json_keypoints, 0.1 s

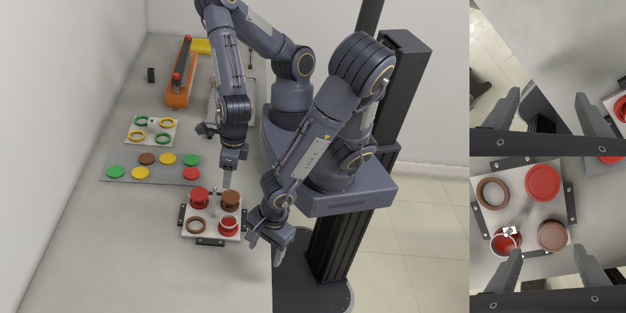R 328 90 140, 1 0 -100, -37 -93 0, 62. L 288 331 96, 0 0 -100, 58 -82 0, 66. Base. Camera 587 934 962, -23 -73 -65, -97 24 8
{"right": {"points": [326.8, 90.1, 259.9, 342.9, 128.0, 140.0, 312.2, 52.1, 139.8]}, "left": {"points": [288.2, 331.0, 216.2, 313.2, 295.6, 96.3, 263.5, 366.2, 96.1]}, "base": [0.0, 0.0, 0.000]}

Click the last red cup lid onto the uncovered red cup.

{"right": {"points": [319.5, 35.4, 255.3, 333.4, 73.7, 135.2, 304.8, -3.0, 135.3]}, "left": {"points": [289.8, 280.5, 216.4, 314.9, 245.2, 96.5, 265.2, 315.8, 96.4]}}
